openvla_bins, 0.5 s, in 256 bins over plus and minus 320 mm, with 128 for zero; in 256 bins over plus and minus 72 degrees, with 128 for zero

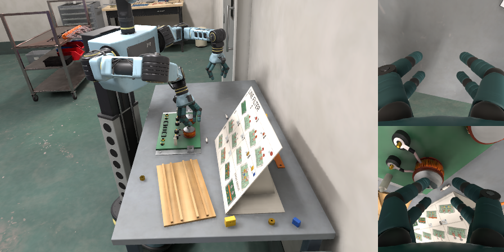R 15 -22 1244, 32 93 18, 77 -37 52, 32, tips 19 -24 131, 19 25 131, -19 25 131, -19 -25 131. L 161 -286 1517, 5 85 53, -95 21 -23, 56, tips 18 36 131, 19 -36 131, -19 -36 131, -19 35 131. Base. Camera 713, -6 -85 -53

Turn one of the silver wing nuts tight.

129 138 111 128 128 128 77 128 127 128 128 128 128 128 128 128 128 128 128 128 128 128 128 128 128 128 128 128 128 128 128 128 128 128 128 128 128 128 128 128 128
